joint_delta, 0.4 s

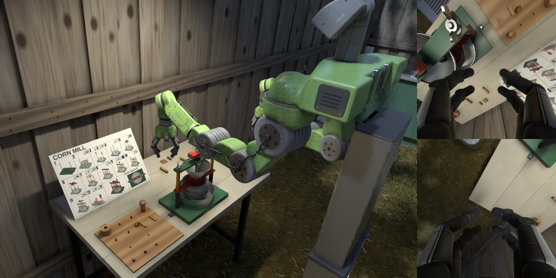R joints 23 -25 93 50 118 144 63, 458 -378 291, 8 -11 -99, 82 57 0, 19, tips 18 -18 146, 18 18 146, -18 18 146, -18 -18 146. L joints -8 31 45 31 48 -129 -75, 653 107 261, 6 -4 -100, 65 76 1, 45, tips 19 31 146, 18 -30 146, -18 -31 146, -18 30 147. Torso joints 813. Base. Camera -211 862 932, 56 -69 -46, -75 -66 7

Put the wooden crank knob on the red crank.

R500500500500500500500501t500500500i500500500m500500500r500500500 L568494412518394677580500t500500500i500500500m500500500r500500500 B500500500
